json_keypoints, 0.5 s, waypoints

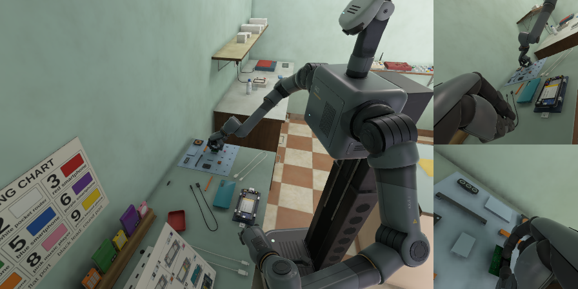R 497 -382 850, -2 0 -100, 86 -52 -2, 4, tips 17 31 108, 25 59 109, 6 44 70, -13 40 62. L 408 284 981, 7 -43 -90, -34 84 -43, 0, tips 16 -41 123, 24 -52 125, 6 -51 124, -13 -52 121. Base. Camera 530 687 1687, -3 -80 -60, -100 6 -3
{"right": {"points": [499.8, -382.3, 969.7, 486.8, -375.7, 850.0, 507.1, -388.0, 849.4], "thumb": [17.2, 31.3, 107.7], "index": [25.1, 59.4, 109.0], "middle": [5.6, 43.6, 69.9], "ring": [-13.2, 40.3, 62.1]}, "left": {"points": [399.2, 335.3, 1088.7, 404.7, 292.0, 976.5, 411.5, 275.2, 985.1], "thumb": [16.2, -41.4, 123.2], "index": [23.9, -52.3, 124.9], "middle": [5.6, -50.6, 124.4], "ring": [-13.0, -51.6, 121.1]}, "base": [0.0, 0.0, 0.000]}

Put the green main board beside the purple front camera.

{"right": {"points": [455.7, -273.4, 981.2, 443.9, -273.9, 861.4, 461.0, -284.3, 861.4], "thumb": [18.3, 37.5, 104.7], "index": [25.1, 53.3, 105.9], "middle": [5.6, 43.6, 65.6], "ring": [-13.2, 41.3, 57.8]}, "left": {"points": [398.7, 335.5, 1088.8, 404.5, 292.6, 976.4, 411.3, 275.6, 985.1], "thumb": [16.4, -44.0, 122.4], "index": [23.9, -50.0, 123.7], "middle": [5.6, -49.8, 124.1], "ring": [-13.5, -51.8, 121.1]}, "base": [-0.1, 0.0, 0.000]}
